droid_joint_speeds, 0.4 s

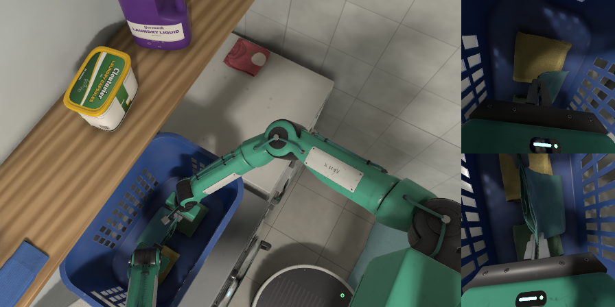R joints 72 15 -118 60 97 -33 132, 685 -64 99, 16 30 -94, 98 0 17, 4. L joints 72 14 -117 62 82 -44 -34, 679 86 101, 17 -10 -98, 99 0 17, 4. Torso joints 944. Base. Camera 368 60 1403, 20 -31 -93, -87 -50 -2

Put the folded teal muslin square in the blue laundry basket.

[-0.05, 0.00, 0.02, -0.03, 0.03, -0.03, -0.04, 0.99, -0.04, 0.01, 0.01, 0.00, 0.00, 0.01, -0.01, 1.00, 0.000, 0.000, 0.000, 0.000]
